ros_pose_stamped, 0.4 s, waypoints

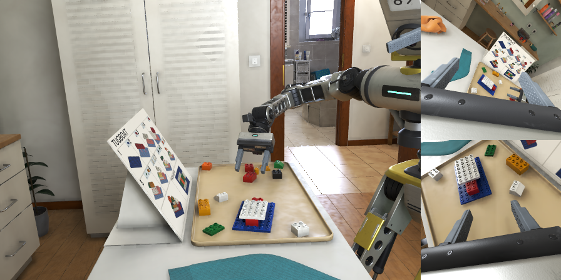R 446 -228 885, 53 55 -64, 72 -69 -1, 71. L 360 232 1216, 84 -42 -36, -25 -87 42, 110. Base. Camera 935 713 1263, -35 -90 -26, -93 37 -5
right_pose: {position: {x: 0.4464, y: -0.2283, z: 0.8853}, orientation: {x: -0.835, y: -0.355, z: -0.387, w: 0.167}}
right_gripper: {position: 0.0709}
left_pose: {position: {x: 0.3602, y: 0.2317, z: 1.2159}, orientation: {x: 0.823, y: 0.004, z: 0.507, w: 0.255}}
left_gripper: {position: 0.1100}
base: {forward: 0.0000, left: 0.0000, turn_left: 0.000}

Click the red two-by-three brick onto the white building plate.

right_pose: {position: {x: 0.4063, y: -0.3168, z: 0.8581}, orientation: {x: -0.840, y: -0.322, z: -0.407, w: 0.159}}
left_pose: {position: {x: 0.3601, y: 0.2322, z: 1.2157}, orientation: {x: 0.824, y: 0.005, z: 0.507, w: 0.254}}
